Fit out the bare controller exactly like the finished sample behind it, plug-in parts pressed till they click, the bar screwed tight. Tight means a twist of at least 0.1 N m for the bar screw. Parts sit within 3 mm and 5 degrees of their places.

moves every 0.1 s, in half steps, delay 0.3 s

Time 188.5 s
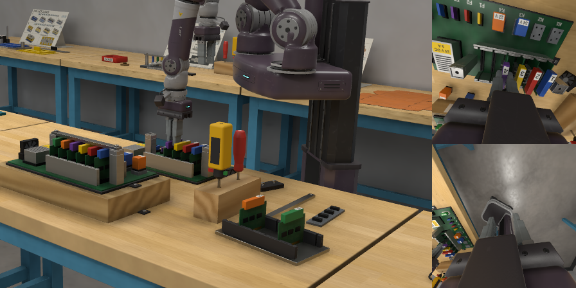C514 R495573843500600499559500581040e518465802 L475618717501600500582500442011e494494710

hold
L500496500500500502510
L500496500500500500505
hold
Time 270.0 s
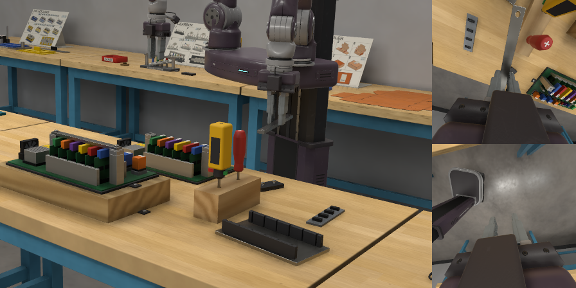C514 R448573861500600500419500559034e484464832 L543585658501600498406501535017e551470694

L424492568502456504500
L424504568502456504500
L424512568502456502500
L424518568502458502500
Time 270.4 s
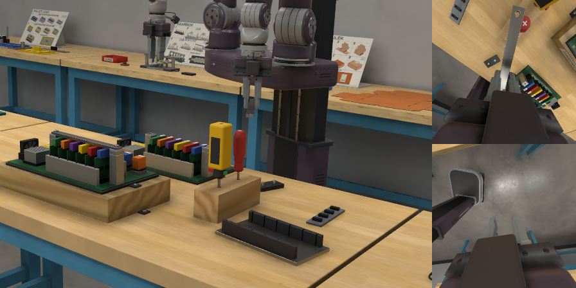C514 R448573861500600500419500559034e484463832 L527579672501600498400501503017e545464706

L426524566502458504500
L428530564502458504500
L428536564502458504500
L430544564502458504500
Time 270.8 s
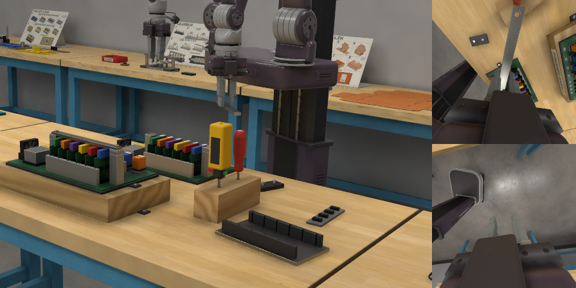C514 R448573861500600500419500559034e484463832 L511583687502600498404501471017e537465712

L432550564502460502500
L434556560502462502500
L436562558502464504500
L442562552502466504500
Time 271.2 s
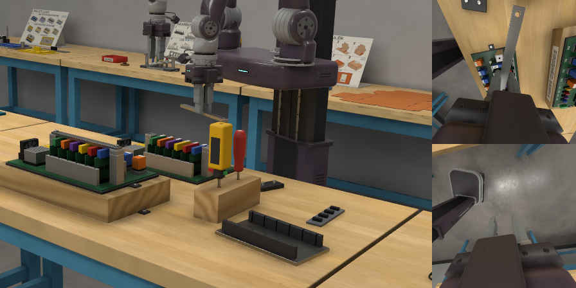C514 R448573861500600500419500559034e484463832 L497590698501600499416500446017e524470715

L454558542500472502500
L468546530500480502500
L480530520502488502500
L492514510502494502500
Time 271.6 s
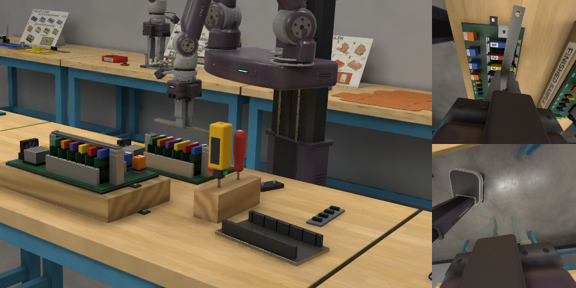C514 R448573861500600500419500559034e484463832 L482604711501600499435500424017e509482720

L500504502500498502500
hold
hold
hold
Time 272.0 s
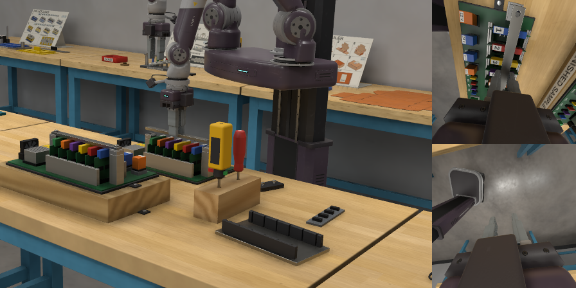C514 R448573861500600500419500559034e484463832 L478610715501600499441500419017e503488722

hold
L504500498
L504500496
hold
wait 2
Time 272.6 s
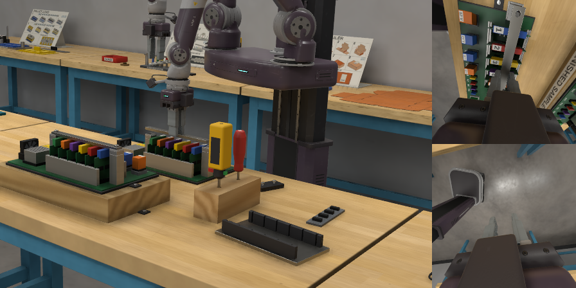C514 R448573861500600500419500559034e484464832 L478610715500600499441500419017e503488722

L506500500
L510504502
L508508502502500500500
L506510500
L502510498
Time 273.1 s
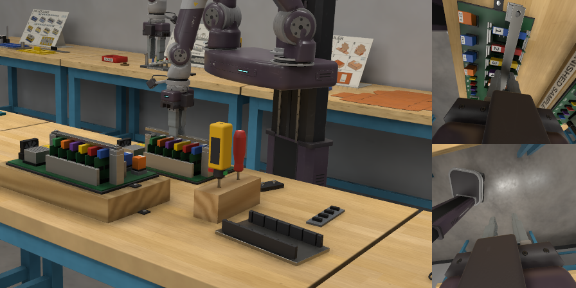C514 R448573861500600500419500559034e484464832 L478611715500600499441500419017e503488722

L502508498
L502508500
L502508500
hold
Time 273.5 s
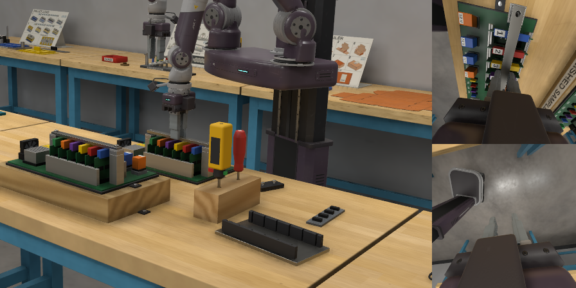C514 R448573861500600500419500559034e484464832 L479613715501600500441500419017e502490721

R502498498
hold
hold
L502502500500500500513
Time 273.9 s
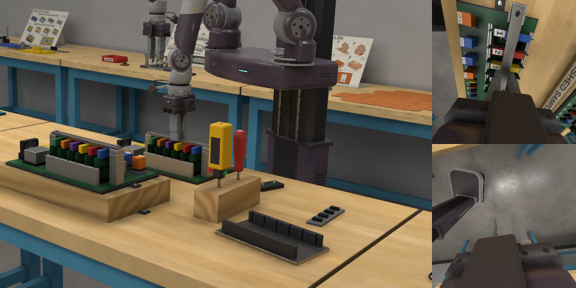C514 R448573861500600500419500559034e484463832 L479614715501600500442500419017e502491721

L502500500
hold
hold
hold
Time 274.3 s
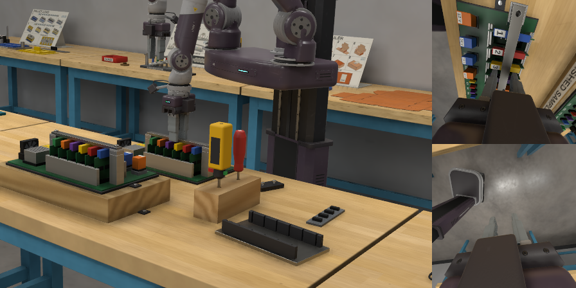C514 R448573861500600500419500559034e484464832 L479614715501600500442500419030e502491721

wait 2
L504484498
L506468496500504500500
L522458486500516500500
L544454476500530500500
L562464466500542500500
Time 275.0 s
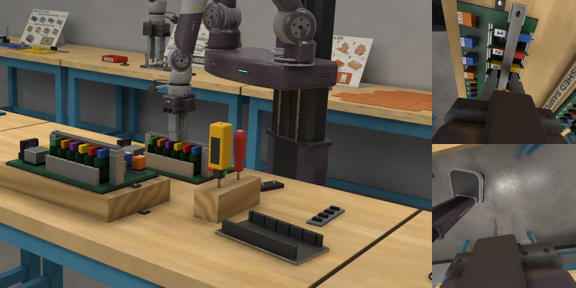C514 R448573861500600500419500559034e484464832 L479613715501600500442500419030e503490722

L572478460500550500500
L576490456500556498500
L576498456498556498500
L576506456498556498500
